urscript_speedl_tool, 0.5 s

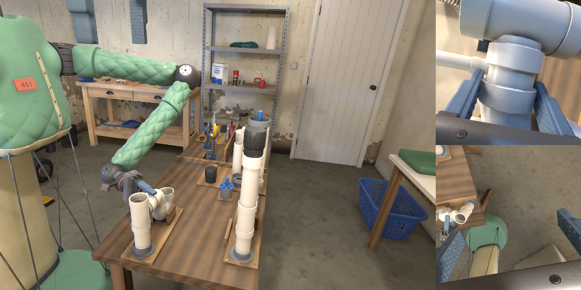R -128 -4 350, 0 100 0, -18 0 -98, 110. L -197 498 707, 82 13 -56, -13 99 4, 56. Base. Camera 655, 2 38 93, 100 -5 0

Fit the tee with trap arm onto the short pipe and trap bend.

speedl(in_tool([0.003, 0.000, 0.001, 0.00, 0.00, 0.00]), a=5) # right
rq_move(0) # right
speedl(in_tool([-0.001, -0.011, 0.000, 0.01, 0.01, -0.01]), a=5) # left
rq_move(78) # left
set_base([0.000, 0.000, 0.000])
